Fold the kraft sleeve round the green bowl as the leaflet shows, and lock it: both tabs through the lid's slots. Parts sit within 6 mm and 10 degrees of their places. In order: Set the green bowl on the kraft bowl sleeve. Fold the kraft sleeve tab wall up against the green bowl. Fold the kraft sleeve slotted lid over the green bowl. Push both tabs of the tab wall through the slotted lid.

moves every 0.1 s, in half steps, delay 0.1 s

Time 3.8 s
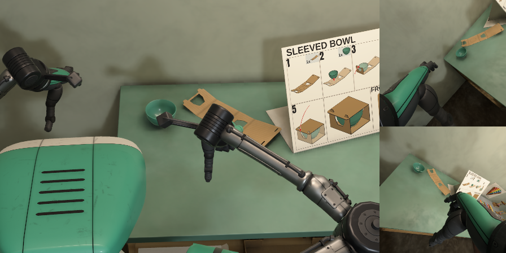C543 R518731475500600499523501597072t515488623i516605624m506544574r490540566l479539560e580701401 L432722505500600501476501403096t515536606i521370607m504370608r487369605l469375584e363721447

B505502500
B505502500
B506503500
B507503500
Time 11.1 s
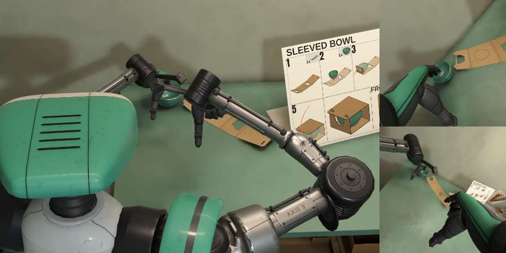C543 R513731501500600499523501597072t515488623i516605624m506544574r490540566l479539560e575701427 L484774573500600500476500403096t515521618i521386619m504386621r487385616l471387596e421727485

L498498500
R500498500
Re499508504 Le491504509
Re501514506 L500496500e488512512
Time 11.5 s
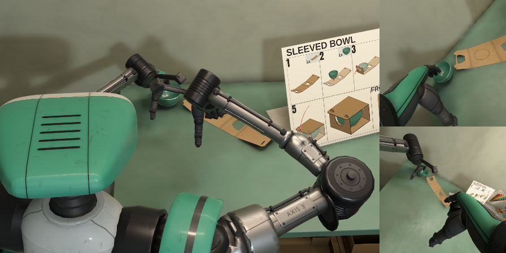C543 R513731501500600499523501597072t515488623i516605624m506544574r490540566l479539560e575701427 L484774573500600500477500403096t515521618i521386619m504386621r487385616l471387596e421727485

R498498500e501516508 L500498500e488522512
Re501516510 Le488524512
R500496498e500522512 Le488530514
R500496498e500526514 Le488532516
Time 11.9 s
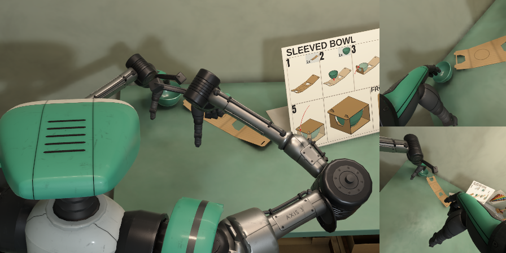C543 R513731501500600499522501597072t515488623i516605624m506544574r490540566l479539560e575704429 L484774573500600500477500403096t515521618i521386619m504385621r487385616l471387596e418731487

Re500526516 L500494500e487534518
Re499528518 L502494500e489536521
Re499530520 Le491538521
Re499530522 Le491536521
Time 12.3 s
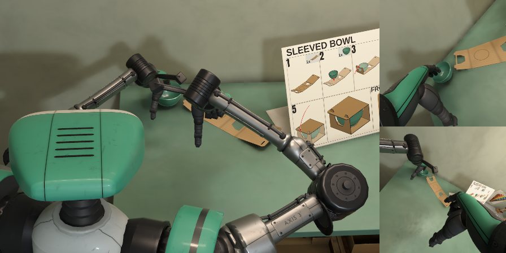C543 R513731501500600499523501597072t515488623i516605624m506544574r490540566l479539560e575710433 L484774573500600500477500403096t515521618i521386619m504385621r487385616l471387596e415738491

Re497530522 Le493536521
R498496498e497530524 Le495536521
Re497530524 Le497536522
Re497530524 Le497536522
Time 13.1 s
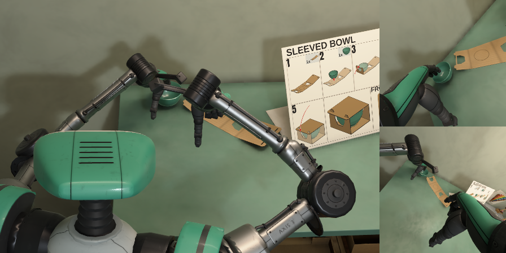C543 R513731501501600499523501597072t515488623i516605624m506544574r490540566l479539560e574723443 L484774573500600500477500403096t515521618i521386619m504385621r487385616l471387596e413755501

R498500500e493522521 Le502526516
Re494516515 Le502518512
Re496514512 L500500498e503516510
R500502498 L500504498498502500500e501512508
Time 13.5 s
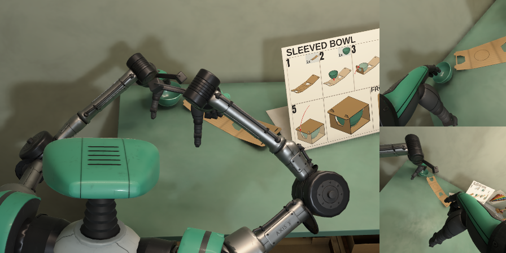C543 R513731501501600499523501597072t515488623i516605624m506544574r490540566l479539560e573728448 L484774573500600501477501403096t515521618i521386619m504385621r487385616l471387596e413761504

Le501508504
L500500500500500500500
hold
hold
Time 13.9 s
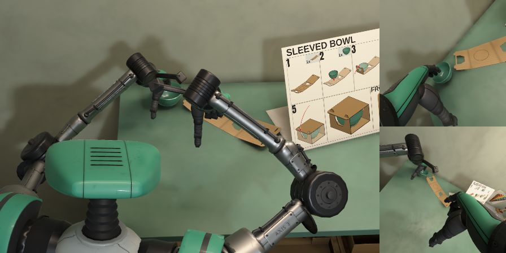C543 R513731501501600499523501597072t515488623i516605624m506544574r490540566l479539560e572730449 L484774573500600500476500403096t515521618i521386619m504385621r487385616l471387596e414762505

hold
hold
L503496523500498500500
R500500500 L510490546502498500500
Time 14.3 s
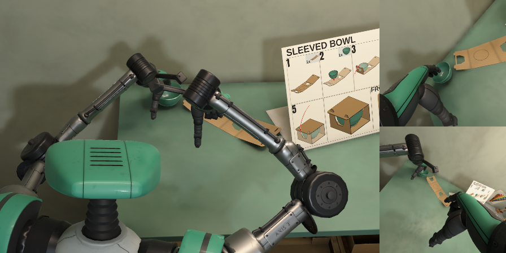C543 R513731501501600499523501597072t515488623i516605624m506544574r490540566l479539560e572730449 L484774573500600500476500403096t515521618i521386619m504385621r487385616l471387596e414762505

L514486559504496499500
L515488565506496499500
L515496565506496499500
L514512559506496499500
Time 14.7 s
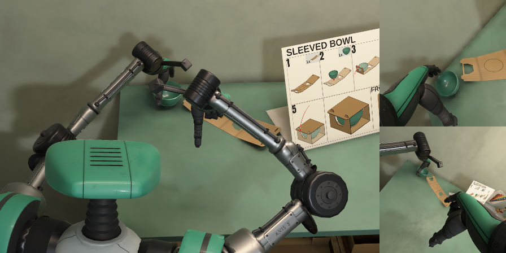C543 R513731501501600499523501597072t515488623i516605624m506544574r490540566l479539560e572730449 L487771586500600502479502402096t515521618i521386619m504385621r487385616l471387596e423754505

L508536542506494499500e534478491
L503554523506494499500e504510501
L499554510
L500542502504498501500
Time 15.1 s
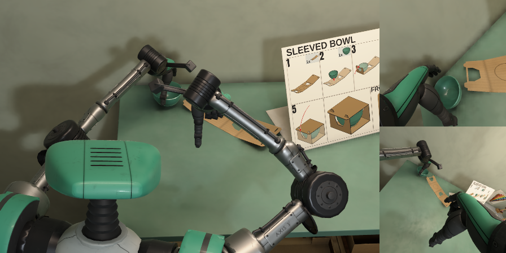C543 R513731501501600499523501597072t515488623i516605624m506544574r490540566l479539560e572730449 L489780594501600505482505402096t515521618i521386619m504385621r487385616l471387596e431749503

L500520500
hold
hold
Lt500497502i500502502m500503502r500502502l500502502
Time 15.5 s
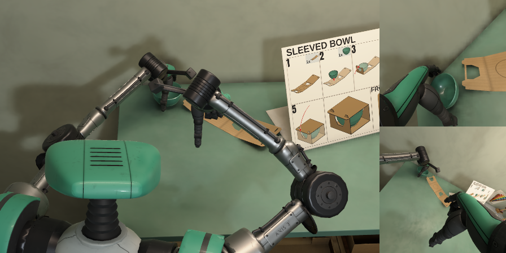C543 R513731501501600499523501597072t515488623i516605624m506544574r490540566l479539560e572730449 L489784594501600507483507402096t515521618i521386619m504385621r487385616l471387596e429753503

Lt500491505i500508505m500508505r500507505l501508505
Lt500488506i500512506m500512504r500512505l501510507
Lt500488504i500515504m500513502r500513503l500509506
Lt500488502i500513502m500512501r500512501l500508505
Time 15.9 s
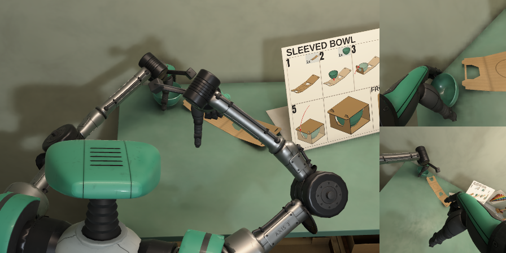C543 R513731501501600499523501597072t515488623i516605624m506544574r490540566l479539560e572730449 L489784594501600507483507402096t515512623i521395624m504395625r487394621l472395602e429753503

Lt500502499i500502500m500505500l500506503
Lt500499500i500501501m500499500r500504500
Lt500494502i499503502m500498500
Lt500488503i499508502m500500501
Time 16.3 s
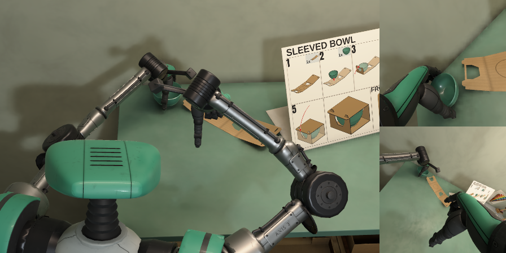C543 R513731501501600499523501597072t515488623i516605624m506544574r490540566l479539560e572730449 L489784594501600507483507402093t515509623i521400625m504401625r488403622l472403606e429753503

hold
Lt500486503i500514501m500506500r500505500l500504502
hold
hold
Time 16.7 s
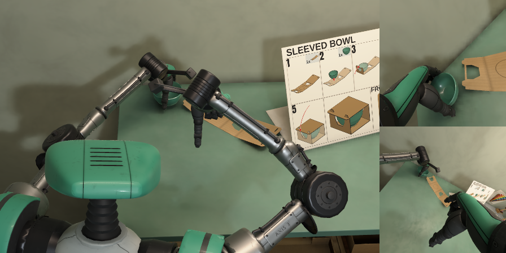C543 R513731501501600499523501597072t515488623i516605624m506544574r490540566l479539560e572730449 L489784594501600507483507402089t515506625i521401625m504404626r488406621l472404607e429753503

R506512517500504500500t500503501i500498501e507500495 L500474498t501486503i499510502
R515528537500508500500t500508501i500492501e508498489 L500446498
R524542556500512500500t500511501i500488501e510496483 L499416490500508498500e508474497
R530554571502514500500t500512500i500489500e507506493 L495404479500516498500e481472507
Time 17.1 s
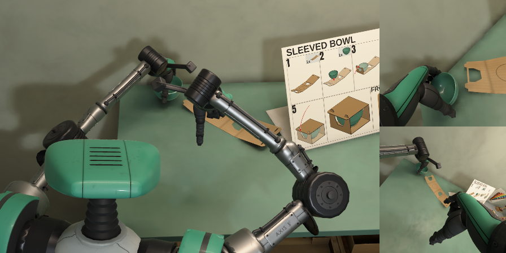C543 R515735506501600499526501596063t515493624i516599626m506544574r490540566l479539560e573730448 L489776594501600507482507402091t515508624i521400625m504403625r488408621l472407608e430750503

R533560582502516500500t500510497i500493498e501518508 L489404462500520500500e456476514
R532562585502518500500t500510491i500492490 L485410447500520500500e447488515
R532560584502518500500t500513483i500488483 L487418437498520500500e450492509
R533562582502518500500i500489484 L485426433498520500500
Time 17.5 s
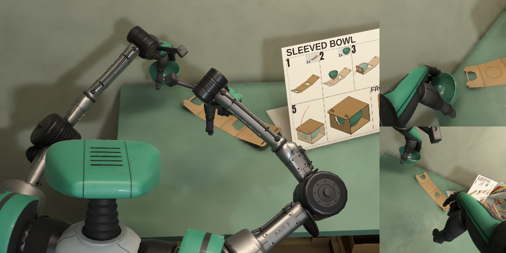C543 R522749524500600499538501592041t516508619i516585620m506544574r490540566l479539560e573732449 L487756585502600507468507405091t515508624i521400625m504403625r488408621l472407608e423746505

R532562584502518500500t500509492i500493493 L490442446500516500500
R532564584502518500500m500500499r500500499l500500499 L493462465498510500500
R532566584502518500500t500501499i500500499m501500500r500501500l500500499 L496482483
R533566582502518500500t501502498i501499498m500500501l500501500
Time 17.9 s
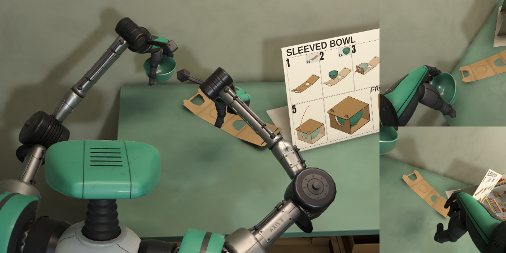C543 R530762541500600499550501587026t516519608i516576609m506544574r490540566l479539559e570738455 L485746575503600506459507409091t515508624i521400625m504403625r488408621l472407608e416745506

R531570577502518498500t501501499i501498499m500500501l500500501
R528572573502516498500t500506498i501492498m500500499r500500499l500500499
R520576555502512500500t500501500i500499500m500500499r500499500l500499500
R513576536502508500500t500499500
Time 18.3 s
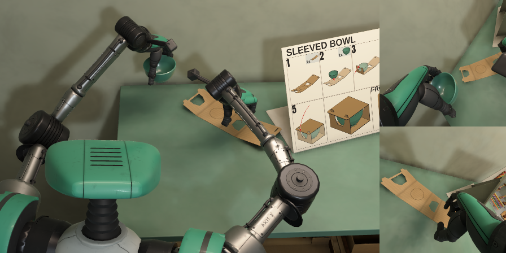C543 R536778557500600499560501580021t516522606i517571607m506544574r490540566l479539559e563744463 L484746575503600506459506409091t515508624i521400625m504403625r488408621l472407608e416745506

R508560517m500500501l500500501 L500498498t500486503i500513502
R501536504
R500514500
hold
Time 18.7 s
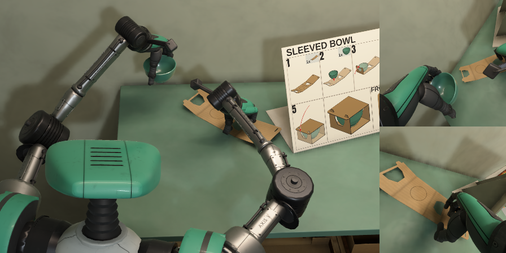C543 R538789561500600499562501579024t516520606i517574607m506544575r490540566l478539560e561749465 L485746575503600506459506409091t515508624i521401625m504403625r488408621l472407608e416745506

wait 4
R498496498
hold
hold
hold
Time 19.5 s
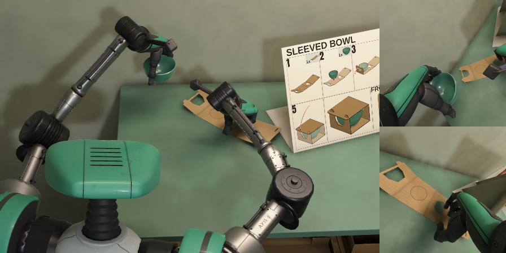C543 R537789561500600500562501579024t517520606i517574607m506544575r490540566l478539560e561750465 L485746575503600506459506409091t515508624i522401625m504403625r488408621l472407608e416745506

R500518498e502500498
R500536498
R500540498
R498534498 Lt501487503i499511502
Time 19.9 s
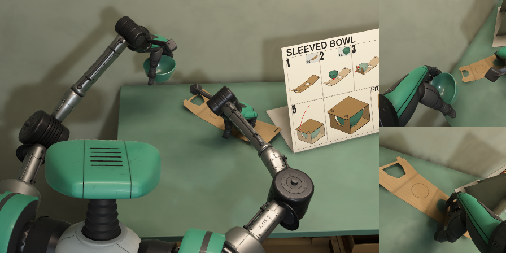C543 R537794560500600499562501579024t517520606i517574607m506544575r490540566l478539560e562750464 L485746575503600506459506409091t515508624i522401625m504403625r488408621l472407608e416745506

R498518498
R498516498t500502500i500498501
Rt501507501i501492501
Rt501511501i501489501
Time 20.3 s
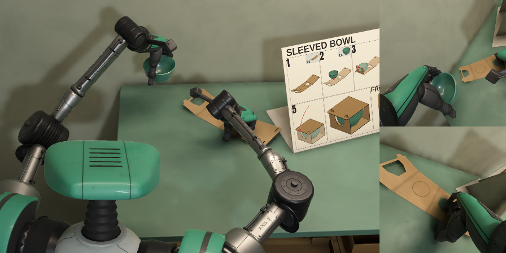C543 R537795560499600500562500578023t516520606i517574607m506544575r490540566l478539560e562752464 L484745574503600506459506409092t515509624i521401625m504403625r488408621l472407608e416745506

Ri501489501
Rt501509501i500496501
Rt501502501i500500501
Rt500497499i500498499m500500499r500501499l501500499
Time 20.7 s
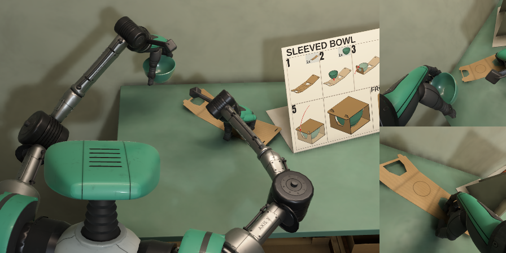C543 R537795560499600500562500578012t516527607i517565608m506544575r490540566l478539560e562752464 L484745574503600506459506409091t515508624i521401625m504403625r488408621l472407608e416745506

Rt501499499i501495498m500500497r500500497l501500497
Rt501501499i501495498
Ri500496500m500500497r500500497l501500497
Rt501504499i501494499m500500497r500500497l501500497 Lt499488503i500512502
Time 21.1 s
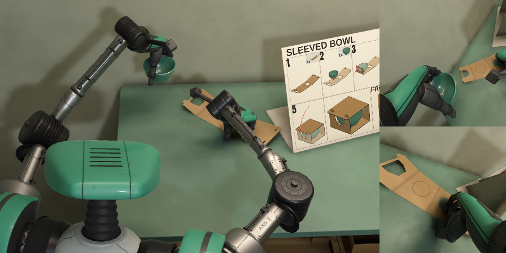C543 R537795560499600500562500578013t517526605i518564606m506544572r490540563l479539557e562752464 L484745574503600506459506409091t515508624i521401625m504403625r488408621l472407608e416745506

Rm500500497r500500497
hold
R502514500t500503499i501493498m500500497r500500497l500500498
R502510500
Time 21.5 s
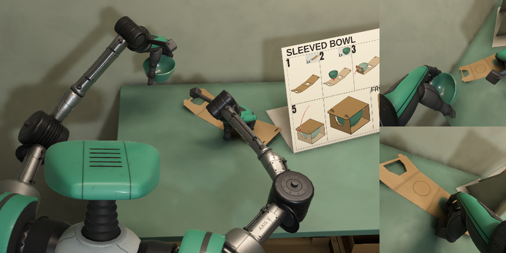C543 R537795560499600500562500579012t517527606i518565607m506544569r490540560l479539555e562752464 L484745574503600506459507409091t514508624i522401625m504404625r488408621l472407608e416745506

R502504500
R502500500m500500497r500501498l500501498
R498496498 L500500500t501488503
R482494485
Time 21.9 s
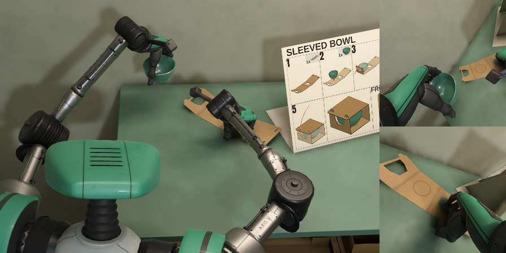C543 R537795560499600499562501579012t517527607i518565608m506544565r491540557l479540552e562752464 L485746575503600506459506409091t514509624i522401625m504404625r488408621l472407608e416745506

R462496468m500501498r499501499l500501499
R446498454500494500500
R437498444500488500500e514496488
R436500440500482500500i501493497r500502499l500501500e516496486
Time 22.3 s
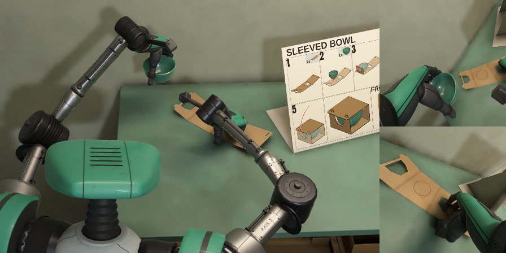C543 R528794553500600500560500580012t517527607i518564608m506545563r490541556l478541551e563752463 L484746575503600506459506409091t515509624i522401625m504404625r488408621l472407608e416745506

R440500441500478500500e516500484
R451500450498480500500e512502490
R467498465498486500500e507500493
R482502483
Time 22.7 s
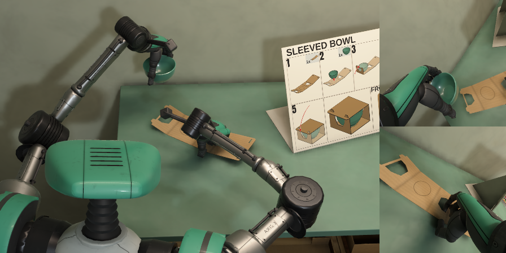C543 R517794542500600500548500588012t518527607i518564608m506545563r490543556l478542551e567751460 L484746575503600506459506409091t515509624i522401625m504404625r488408621l472407608e416745506

R495500495t499502499i501494498
Rt500501499i500498499
R500498500500498500500t500499500i500501500
R500498500t500498500i500502500
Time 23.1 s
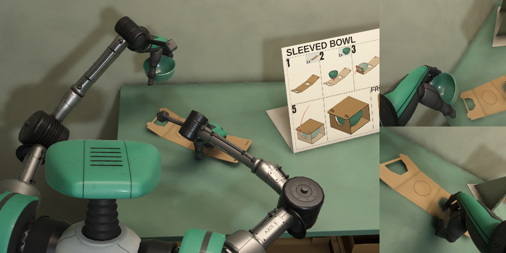C543 R515795540500600500546500589013t517527607i518564608m506545563r490543556l478542551e567752460 L484746575503600506459506409091t515509624i522401625m504404625r488408621l472407608e416745506

Rt500497500i500503500
Rt499494500i499507500m500499504r500498502l500499501
Ri499507500m500498507r500498506l500499503 Lt502487503i498511502m500503501
Rm500498508r500500505l500499503
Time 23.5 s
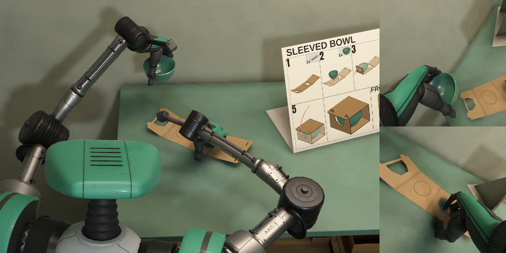C543 R515794541500600500546500589019t517522607i517570608m506544565r490541557l478541552e567752460 L484746575503600506459506409091t515509624i522401625m504404625r488408621l472407608e416745506

Rm500500506r500499504l501498506
Rm500501504r500500502l500499503
Rm500501503r500500502l500500503
R500492500r500500502l500500502 Lt499488503i500512502
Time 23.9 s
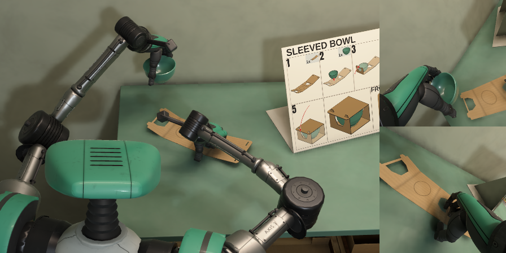C543 R515794541500600500546500589023t517520607i517573608m506544573r490541562l478539557e567752460 L484746575503600506459506409091t516508624i520401625m504404626r488408621l472407608e416745506

R500482500r500500502
R500470498r500500502
R498462498r500500502l501500501
R498458498
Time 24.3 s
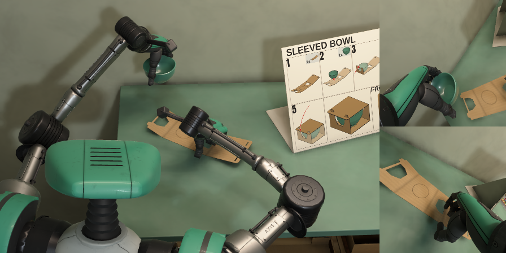C543 R515790541500600500546500589023t516520607i517573608m506544574r490541565l478539559e567750460 L484746575503600506459506409091t515508624i521401625m504404626r488408621l472407608e416745506

R500460500
R500470500
R498484500
R500492500
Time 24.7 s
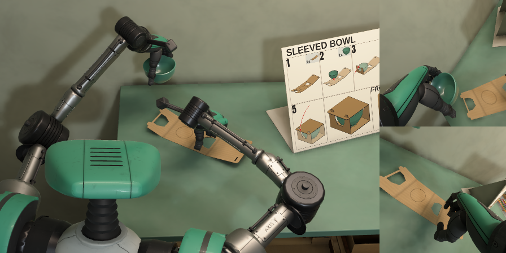C543 R515783541500600500546500589023t516520607i517573608m506544574r490541566l479539559e566748460 L484746575503600506459506409091t515508624i521401625m504404626r488408621l472407608e416745506

R500494498
hold
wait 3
R500498500 L500496498
R500484498e496510499 L501482496502502500500e509494495
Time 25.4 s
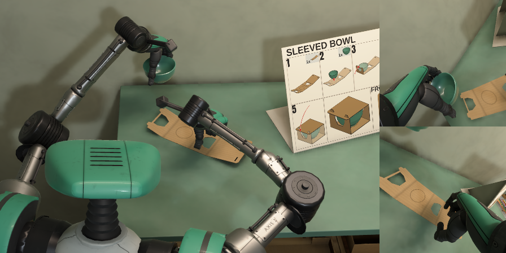C543 R515782540500600500546500589023t516520607i517573608m506544574r490541566l479539559e566747460 L484746575503600506459506409091t515508624i521401625m504404626r488408621l472407608e416745506

R500462498502500500500e486516498 L499460494e520478487
R499448496e479512495 L499444494502500500500e526460477
R499444494e471506494 L499442494t499488503i500512502e526452475
R500452498e469504493 L498450498e524452475
